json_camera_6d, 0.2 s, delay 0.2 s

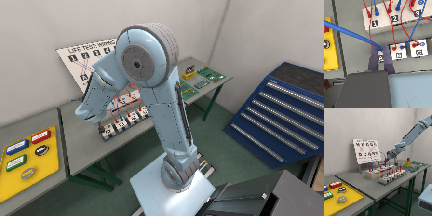R -342 19 578, -42 4 91, 80 -45 40, 10. Base. Camera 1497, 0 -67 -74
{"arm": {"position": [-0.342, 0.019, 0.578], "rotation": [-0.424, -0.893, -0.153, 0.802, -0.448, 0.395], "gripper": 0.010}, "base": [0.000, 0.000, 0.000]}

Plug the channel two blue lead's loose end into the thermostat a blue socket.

{"arm": {"position": [-0.344, 0.078, 0.638], "rotation": [-0.415, -0.897, -0.152, 0.805, -0.440, 0.398], "gripper": 0.000}, "base": [0.000, 0.000, 0.000]}
